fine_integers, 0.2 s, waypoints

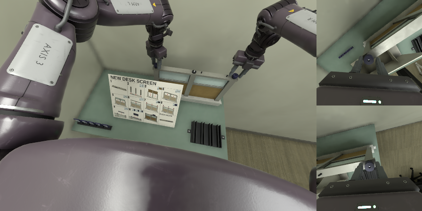R 640 -305 289, 0 0 -100, -13 -99 0, 37. L 632 122 288, 0 0 -100, -66 -75 0, 38. Base. Camera 123 11 772, 47 9 -88, 19 -98 0
63971,-30547,28936,31335,-1992,-9,3736,63229,12158,28819,29398,-11069,7,3821,0,0,0

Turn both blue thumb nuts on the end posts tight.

63953,-30564,28937,31329,-2167,-41,4092,63252,12197,28814,29360,-11098,16,4125,0,0,0
